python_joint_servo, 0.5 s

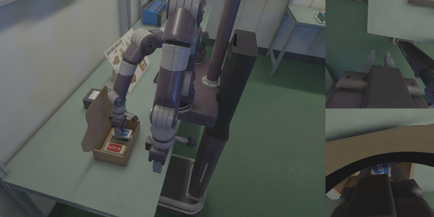R joints -54 71 4 80 1 25 50, 327 185 838, -1 0 -100, 6 -100 0, 56. L joints 91 -2 31 123 0 27 -92, 54 454 1066, 0 2 -100, -1 -100 -2, 30. Torso joints 810. Base. Camera -23 838 1679, 15 -72 -68, -96 -27 6
right.servo_j([-0.946, 1.238, 0.071, 1.395, 0.012, 0.441, 0.875])
right.gripper.move(0.056)
left.servo_j([1.595, -0.030, 0.534, 2.154, 0.003, 0.463, -1.607])
left.gripper.move(0.030)
torso.move(0.810)
base.move(0.000, 0.000, 0.000)

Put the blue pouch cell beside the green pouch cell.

right.servo_j([-0.947, 1.313, 0.080, 1.335, 0.010, 0.411, 0.879])
right.gripper.move(0.068)
left.servo_j([1.595, -0.030, 0.534, 2.154, 0.002, 0.463, -1.605])
